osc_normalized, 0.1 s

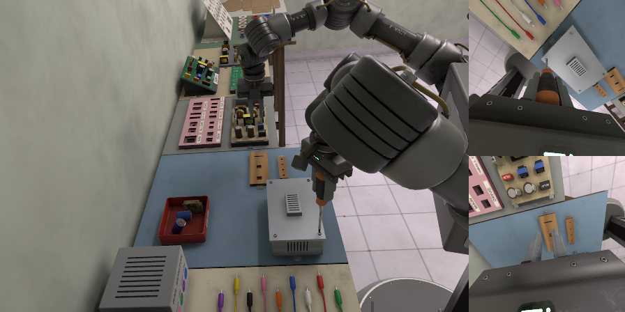R 637 -249 171, 1 0 -100, -97 -25 -1, 20. L 387 132 219, 1 0 -100, 71 -70 1, 29. Camera 360 726 782, 28 -74 -61, -95 -29 -10

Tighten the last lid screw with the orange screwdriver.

[0.000, 0.000, 0.000, 0.000, 0.000, 0.000, 0.64, 0.000, 0.001, -0.003, 0.001, -0.002, 0.344, 1.00]
